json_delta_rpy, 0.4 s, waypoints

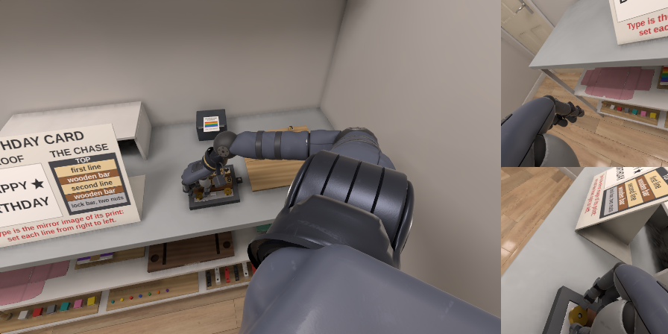R 449 -367 34, 0 0 -100, 84 54 0, 9, tips 15 30 124, 16 63 125, 7 43 66, -10 40 59, -21 40 54. L 611 227 99, 0 0 -100, -100 0 0, 96, tips 15 12 123, 21 -106 124, 4 -106 125, -13 -107 122, -28 -104 102. Base. Head -60 48. Camera 89 -68 656, 33 -58 -75, -87 -50 0

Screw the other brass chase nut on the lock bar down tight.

{"right": {"position": {"x": -0.8, "y": -0.6, "z": -2.1}, "grip": 0.00, "thumb": {"thumb_x": 5.1, "thumb_y": 41.0, "thumb_z": -20.2}, "index": {"index_x": 8.1, "index_y": -40.1, "index_z": -22.0}, "middle": {"middle_x": 0.0, "middle_y": 1.8, "middle_z": -3.7}, "ring": {"ring_x": -1.0, "ring_y": 1.6, "ring_z": -1.6}, "little": {"little_x": 0.0, "little_y": 1.0, "little_z": -1.7}}, "left": {"position": {"x": 0.0, "y": 0.0, "z": 0.2}}, "base": {"forward": 0.0, "left": -0.2, "turn_left": 0.0}, "head": {"pan": 0.1, "tilt": 0.0}}
